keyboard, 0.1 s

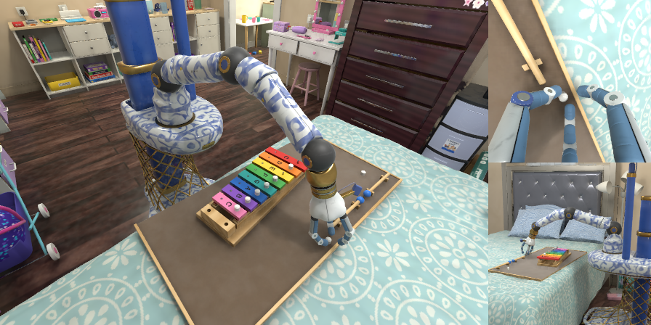R 246 556 358, 29 92 -25, -22 -18 -96, 29, tips 0 -23 147, 19 11 147, -19 12 146. Base. Camera 597, 1 64 77, 100 -1 0

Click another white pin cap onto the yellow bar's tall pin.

> f2 x1
